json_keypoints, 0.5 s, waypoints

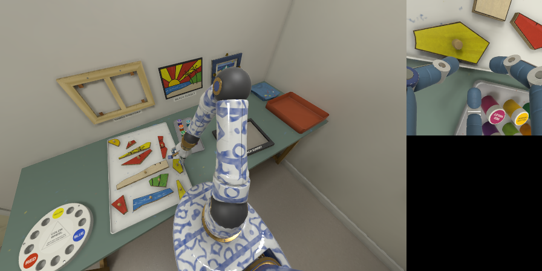R 450 28 73, 27 25 -93, 93 -31 19, 40, tips 0 -28 147, 24 14 146, -24 14 146. Base. Head -29 51. Camera 7 114 801, 55 -31 -78, -48 -87 0
{"arm": {"points": [417.6, -3.0, 184.1, 422.4, 36.7, 67.0, 478.3, 18.3, 78.4], "thumb": [0.0, -28.0, 146.6], "index": [24.3, 14.0, 146.4], "middle": [-24.1, 14.0, 146.4]}, "base": [0.0, 0.0, 0.000], "head": [-0.506, 0.888]}

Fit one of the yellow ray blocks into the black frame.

{"arm": {"points": [401.8, 22.5, 172.5, 405.6, 64.0, 56.1, 461.6, 45.0, 66.6], "index": [24.6, 14.1, 146.5], "middle": [-24.5, 14.1, 146.5]}, "base": [0.1, -0.1, 0.000]}
